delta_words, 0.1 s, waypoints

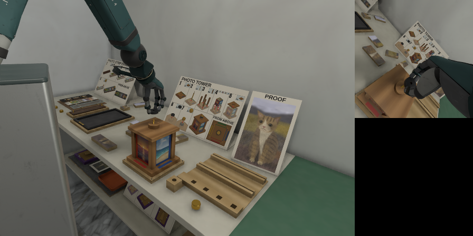R -76 293 773, 0 100 0, 55 0 84, 27, tips 15 24 124, 21 66 125, 4 66 125. Base. Camera 535, 2 39 92, 100 -5 0

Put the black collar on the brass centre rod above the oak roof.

R down 19 away 1 tipnear 1 cw 1 tipleft 2 close 14t500510498i500494498m500498499 B500500500
